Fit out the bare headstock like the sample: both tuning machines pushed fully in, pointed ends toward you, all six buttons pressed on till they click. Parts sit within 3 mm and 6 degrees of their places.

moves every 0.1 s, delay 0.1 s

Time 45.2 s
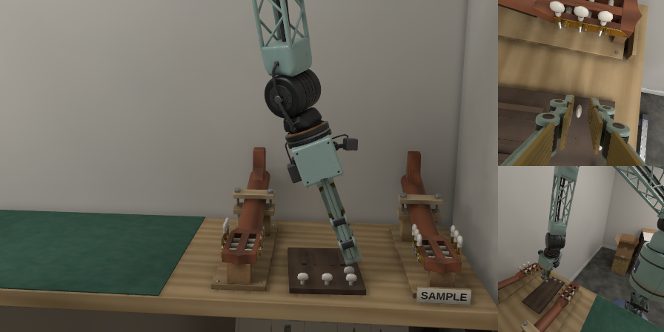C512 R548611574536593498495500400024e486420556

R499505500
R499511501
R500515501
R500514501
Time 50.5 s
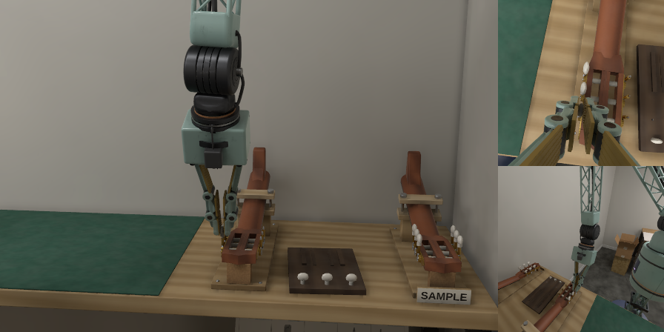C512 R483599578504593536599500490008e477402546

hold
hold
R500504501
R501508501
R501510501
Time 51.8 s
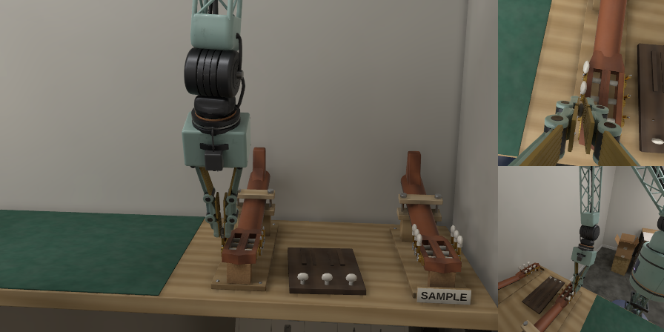C512 R483600578503593536600500490008e478403547

hold
R500497500500500500516
hold
hold
hold
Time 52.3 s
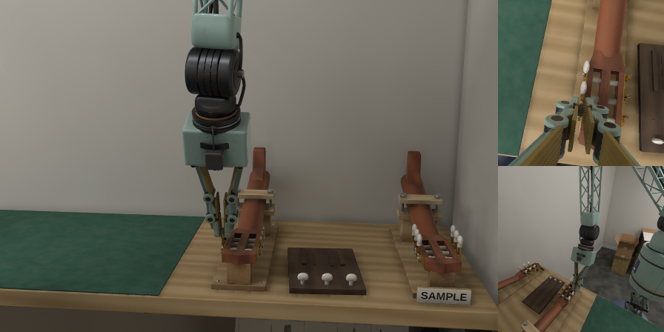C512 R483600578503593535600500490015e478402547

hold
hold
hold
hold
R504492499500501500500
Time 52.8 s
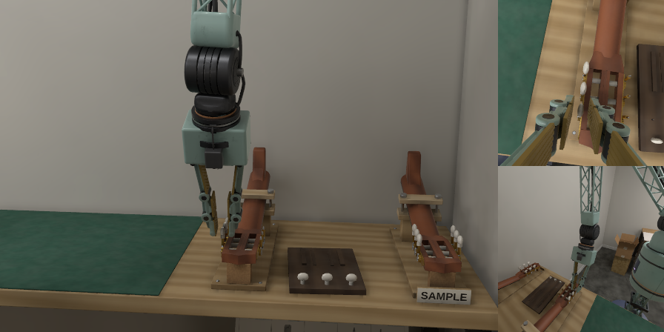C512 R483599578503593536600500490024e478402547

R510485497500505500500
R521484493500515500500
R530490491500525500500
R536495489499531500500
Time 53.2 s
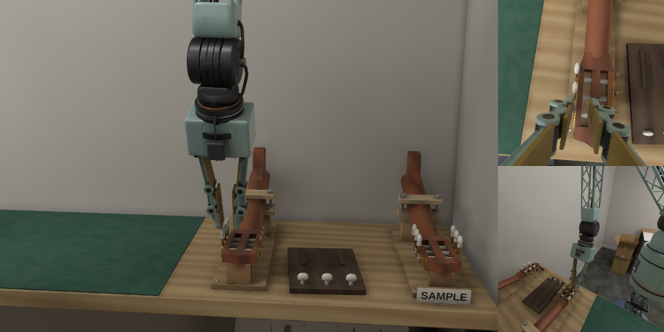C512 R489594576508593535597500476024e475397542

R537497488499533500500
R537499488499533500500
R538501489499533499500
R536503489498533499500
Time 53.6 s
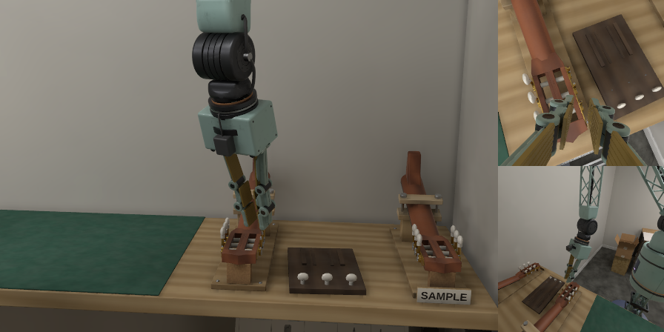C512 R502593572520594529580502440024e475397541

R534506490498533499500
R530512490498531499500
R526517492498529499500
R520523494498528499500
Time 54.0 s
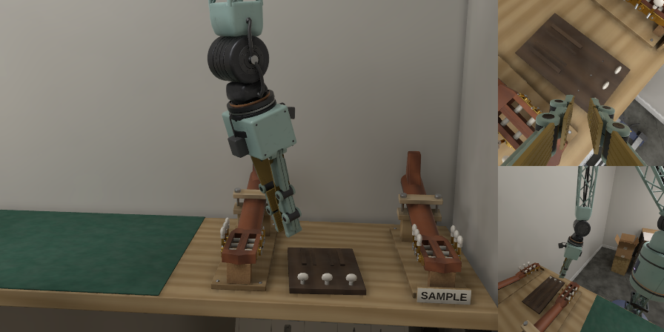C512 R518597567530594515540502408024e477401546

R514527496498528499500
R509529496498526499500
R504526498498520499500
R501520499499513499500
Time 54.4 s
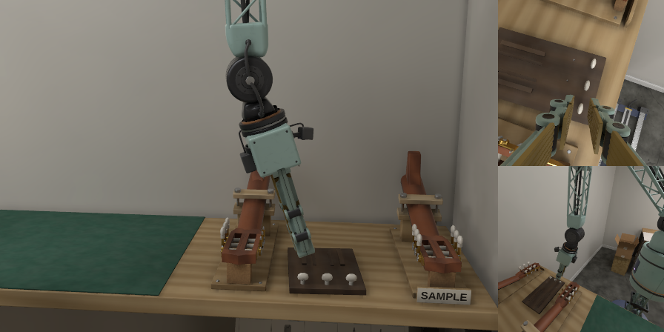C512 R523606565532595503507501400024e480409552

R500511500499506498500
hold
hold
hold
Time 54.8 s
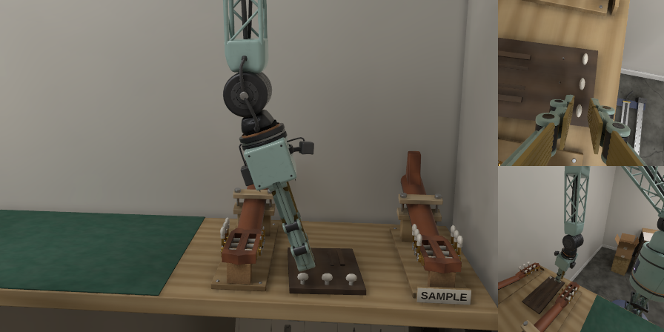C512 R523612565533594498495500400024e482415557

R500506500
R500512501
R500515501
R499514501
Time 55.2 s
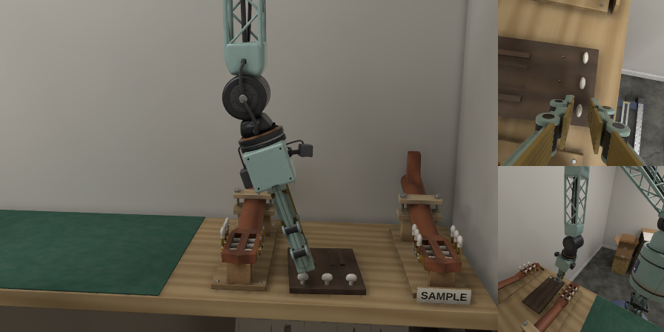C512 R523615565533594498495500400024e483419559

R499511500
R500508500
R500504500
R500501500
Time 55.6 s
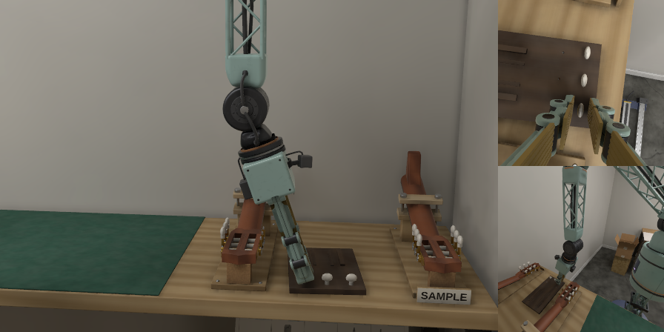C512 R523619565533594498495500400024e485422560

hold
hold
R500500500500500500476
hold
hold
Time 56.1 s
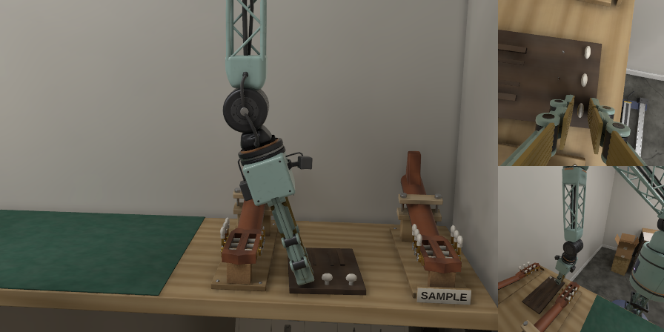C512 R523619565533594498495500400022e485422560

hold
hold
hold
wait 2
R500495500
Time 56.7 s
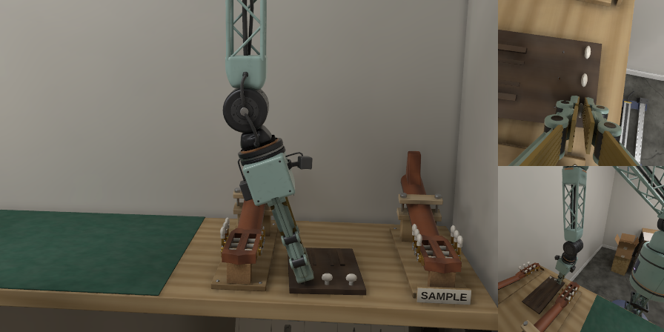C512 R523619565533594498495500400008e485422560

R500489500500498500500
R499479500500490501500
R499473500500481501500
R499469502501474500500
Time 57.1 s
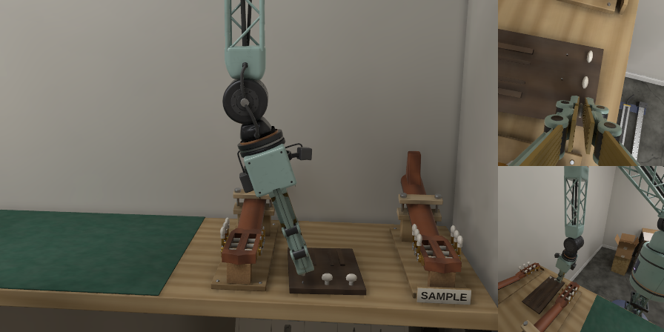C512 R523611565533594502509499400008e482414556

R498470504501471500500
R496473508501471501500
R493476510500473501500
R491480513500474501500
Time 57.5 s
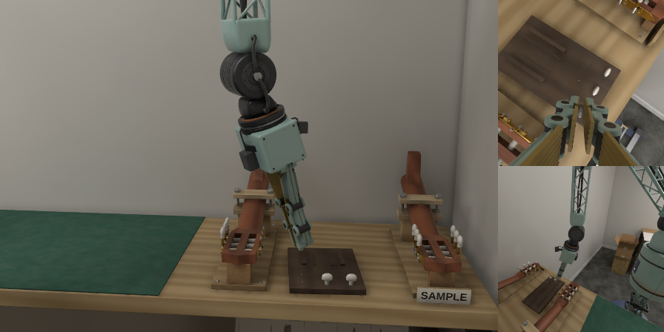C512 R522601568531594514543499410008e480406548

R490485516501475501500
R489488518501476501500
R487493519501477501500
R486496521501476501500
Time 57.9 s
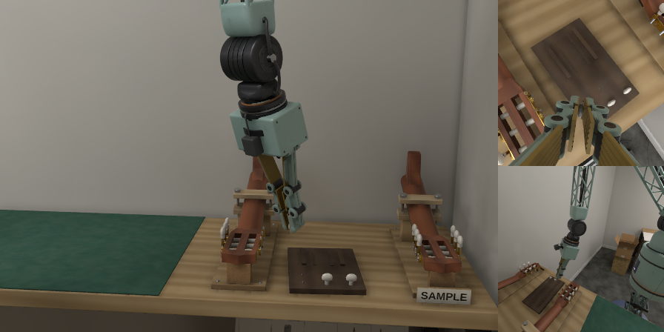C512 R517594575523594524575499434008e476399543

R486499521501476501500
R486500521501476501500
R486501521501477501500
R485502522501476501500
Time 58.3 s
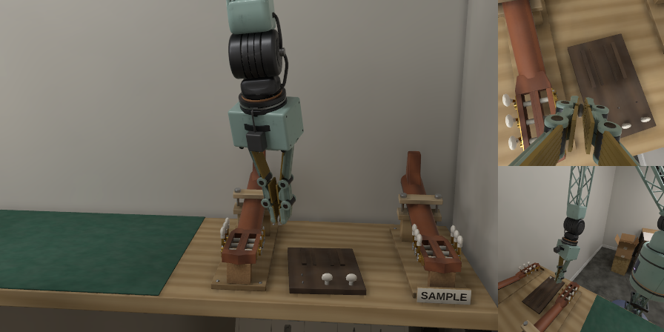C512 R511593584514594530593499463008e475399545

R483503525501475501500
R484505523501479501500
R488509516501489501500
R494509509
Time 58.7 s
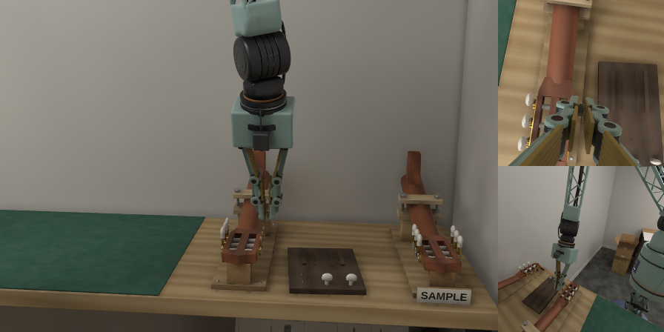C512 R505595592504595532599499489008e475401548

R499505504
R500501501
hold
hold
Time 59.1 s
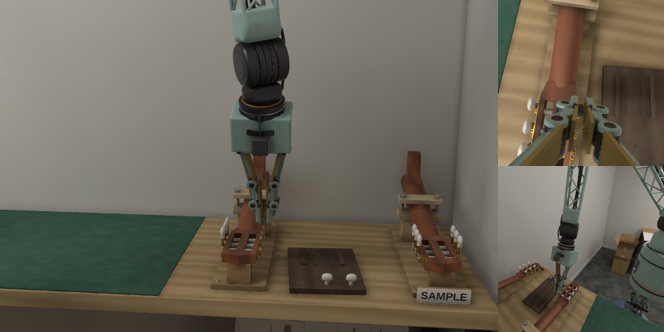C512 R505597594504594533599500489008e476403550

R500502500
R499504501
R499504501
R500504500
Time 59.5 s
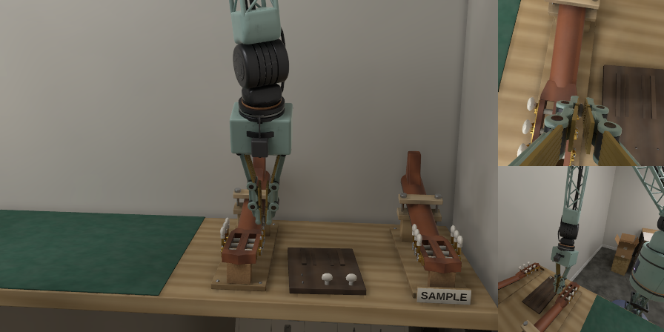C512 R504598594504594533599500489008e477404550

R500504499
R500504500
hold
hold
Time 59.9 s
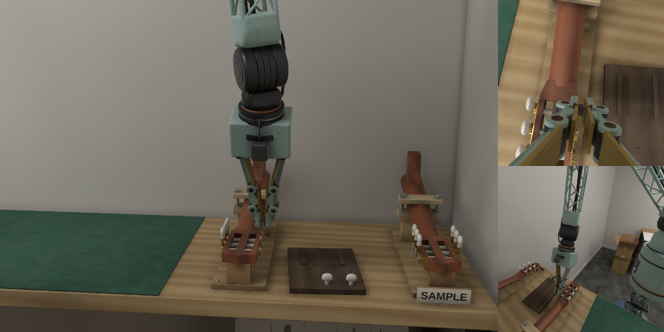C512 R504600594504594533599500489008e478405551

hold
R500504501
R500508501
R500510501
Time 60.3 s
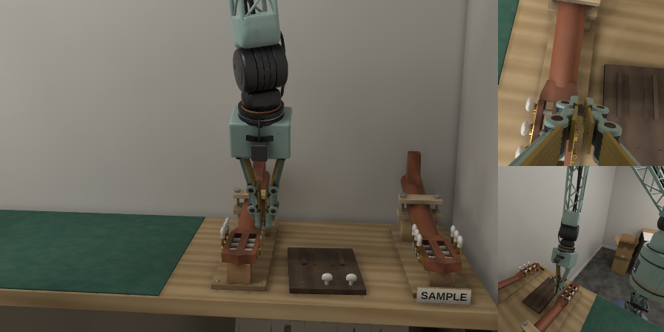C512 R504600594504594533599500489008e478405551

R500511501
hold
R500510501
R500505500
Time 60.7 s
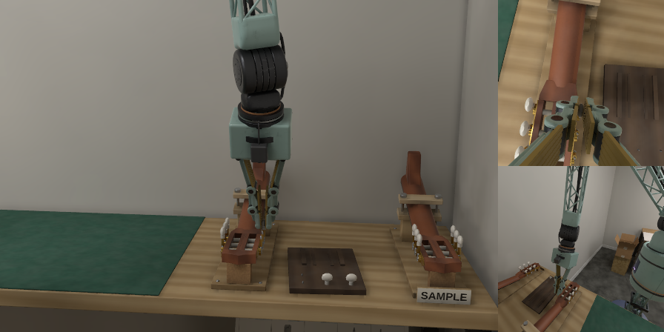C512 R504600594504594534599500489008e478406551

R499500499
R499498499
R499497500
R500497500
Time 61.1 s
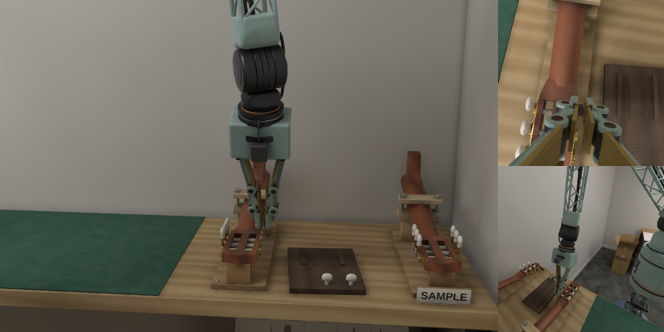C512 R504600594504594533599500489008e478406551

hold
hold
R500498500500500500516
hold
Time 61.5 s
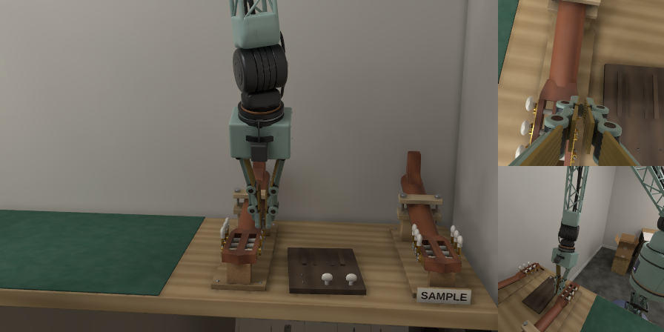C512 R504600594504594533599500489008e478405551

hold
hold
hold
hold
hold
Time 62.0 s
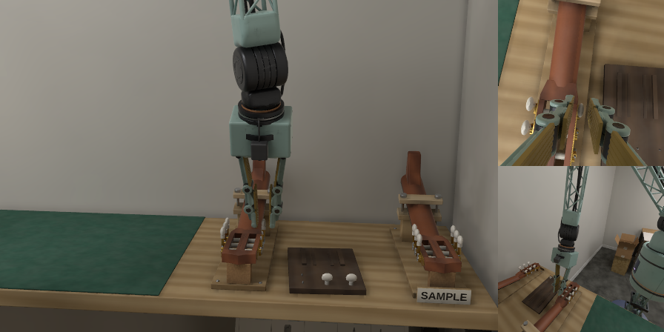C512 R504599594504594533599500489024e477405551

R503492497500501500500
R507485493500504500500
R514484486500513500500
R521490481500523500500
R524495478500527500500
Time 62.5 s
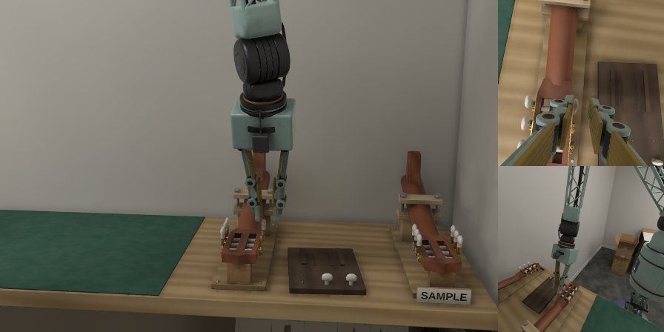C512 R507595591507594533598500481024e476401547

R522498478500525499500
R521500480500524499500
R521500482499524499500
R521499481499524499500
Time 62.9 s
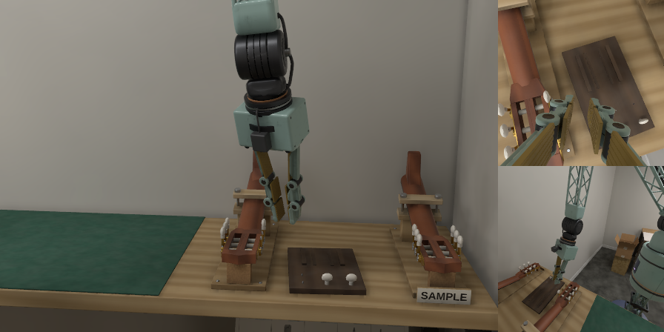C512 R517593582518594529585500447024e477400543

R521500481499524499500
R520503482499523499500
R520504483499522499500
R518507484499522499500
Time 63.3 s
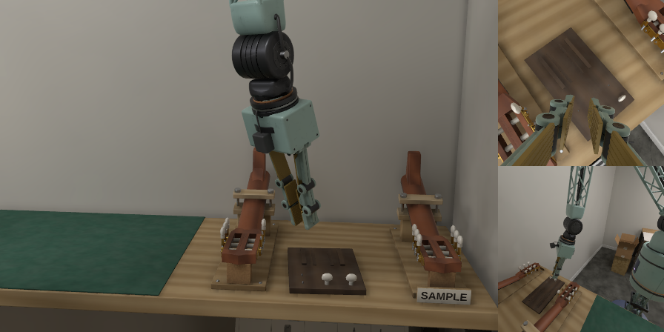C512 R526594573527594521559501419024e478400542

R516511485499522499500
R514514486499521499500
R513517488499521499500
R510521489499523499500
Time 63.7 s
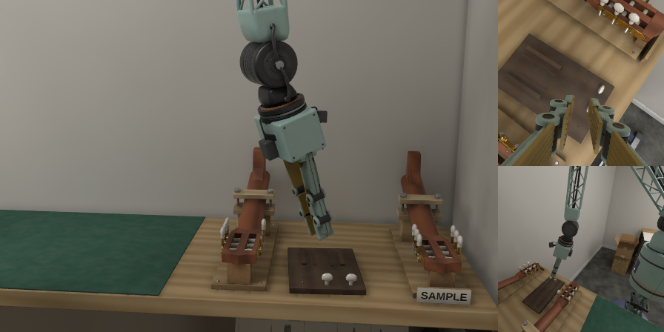C512 R532598568532594513535501406024e480404544

R508527493499524499500
R504527495499522499500
R501524497499516499500
R500516499499509499500
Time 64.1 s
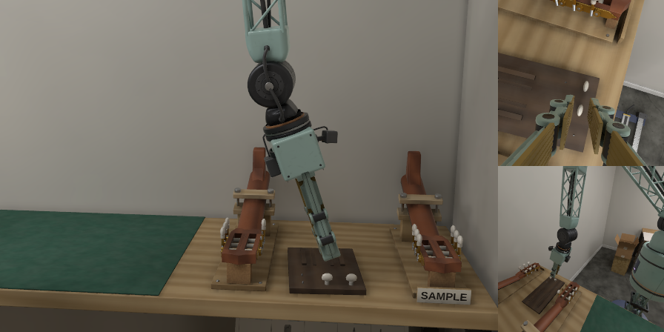C512 R535607565534594502503501400024e484413550

R500508500499504499500
hold
hold
R500506501
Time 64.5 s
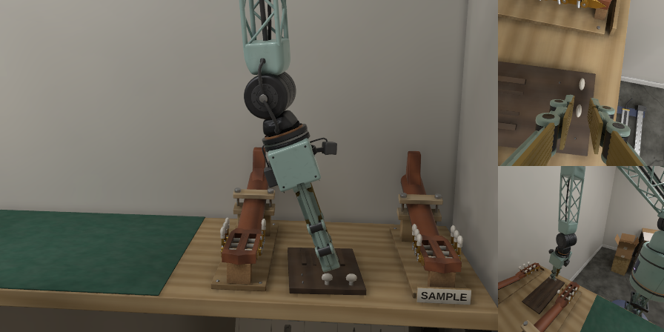C512 R535612564535594498495500400024e486417553

R500512501
R500515501
R500513501
R499510500
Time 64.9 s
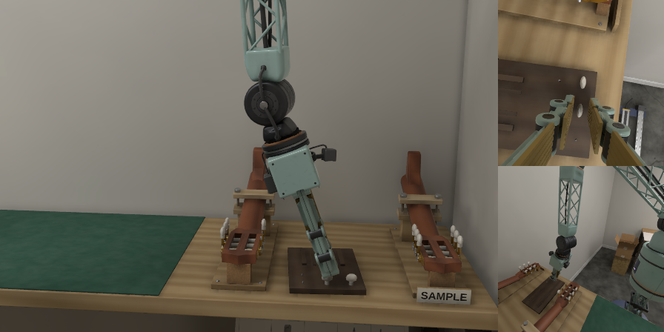C512 R535616565535594498495500400024e487420555

R500508501
R500504500
hold
R500500500
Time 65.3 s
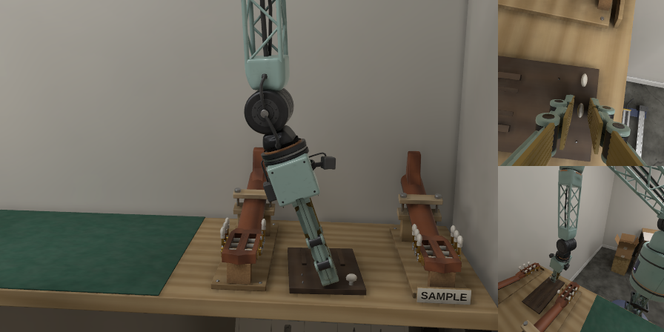C512 R535619565535594498495500400024e489423556

hold
R500500500500500500476
R500500500
hold
hold
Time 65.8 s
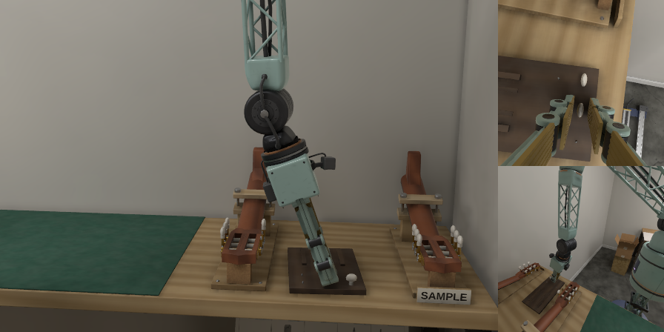C512 R535619565535594498495500400015e489423556

hold
hold
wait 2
R500495500
R500488500500498500500
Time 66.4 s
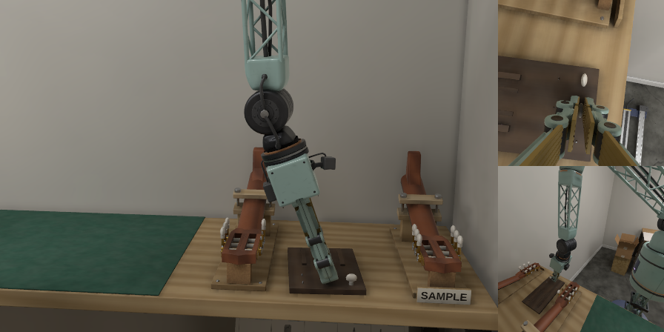C512 R535619565535594498495500400008e489423556

R500477500500490500500
R500471500500483501500
R498469500500479501500
R498471501501478501500
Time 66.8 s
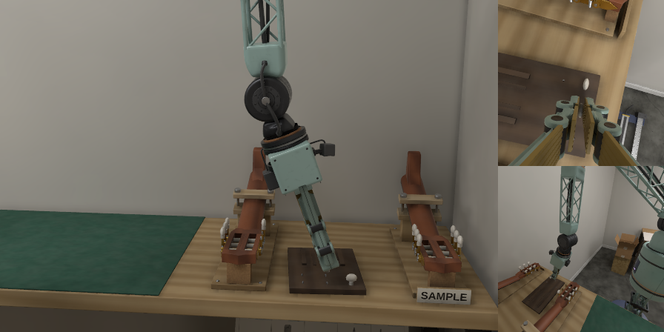C512 R535609565535594503512499401008e485413549

R497474503501478501500
R494477504500479501500
R492480506500480501500
R490481507501481500500
